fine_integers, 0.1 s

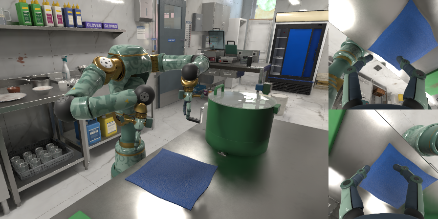R 336 -282 149, -8 -20 -98, -69 72 -9, 37, tips 0 -27 97, 0 21 97. L 382 -39 195, -2 -5 -100, 69 -72 3, 38, tips 0 27 97, 0 -21 96. Camera 784 -718 495, -57 75 -33, 80 61 1
33561,-28156,14865,11084,-27727,2308,3724,0,-2721,9678,0,2093,9654,38190,-3881,19520,28743,11560,-591,3787,0,2736,9669,0,-2142,9637

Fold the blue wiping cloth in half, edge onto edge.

35852,-27279,13472,13997,-25931,3008,5016,0,-3086,9671,0,3047,9737,38940,-5008,16938,27098,14813,-672,5064,0,3150,9666,0,-3049,9719
